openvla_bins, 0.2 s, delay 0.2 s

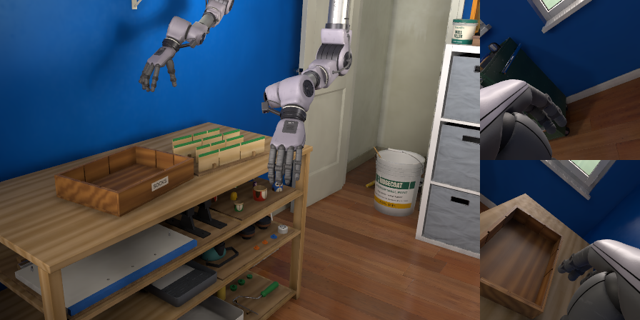R -279 -267 1731, -2 94 33, -62 25 -75, 96, tips 15 -12 123, 26 105 124, 5 106 125, -16 106 122, -40 102 103. L 96 36 1184, -3 96 28, 28 -26 92, 56, tips 15 -11 124, 24 -82 126, 5 -82 125, -14 -82 122, -36 -86 110. Base. Camera 1377, 2 -94 -33

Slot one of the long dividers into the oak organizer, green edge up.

132 128 128 128 128 128 255 128 128 128 128 128 128 128 128 128 128 128 128 128 128 128 126 136 148 127 118 126 67 128 124 128 127 134 128 128 133 128 128 133 128 129 133 128 128 128 128
